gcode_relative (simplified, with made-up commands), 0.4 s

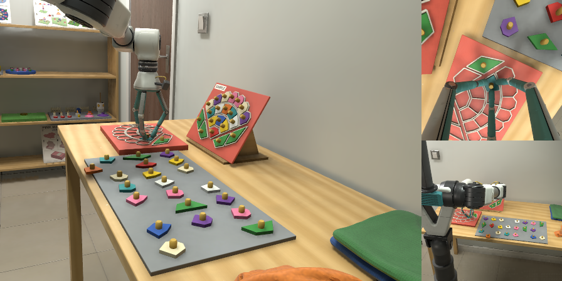R 608 -14 816, 0 0 -100, -99 17 0, 22, tips 0 -17 199, 15 9 199, -15 8 199. Base. Camera 193 -1096 1125, 50 82 -26, 86 -50 6

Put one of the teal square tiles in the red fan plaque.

G91 G1 X-0.5 Y-2.9 Z15.0 A0.3 B0.5 C-1.0 S17.6
M100 (thumb) 0.0 4.4 -1.6
M100 (index) -6.7 -3.7 -2.1
M100 (middle) 5.9 -3.3 -2.3
